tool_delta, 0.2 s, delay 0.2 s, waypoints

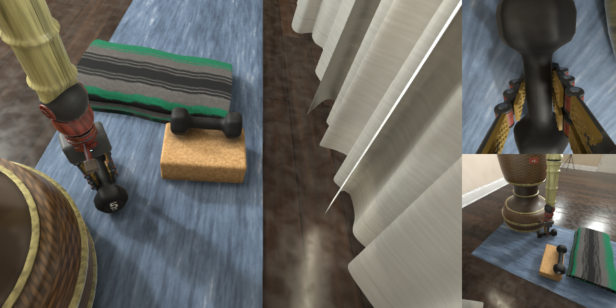R -240 701 461, 7 100 5, -87 8 -49, 29. Camera 734, 10 77 63, 99 -13 0

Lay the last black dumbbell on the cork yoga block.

R500491475500501500471
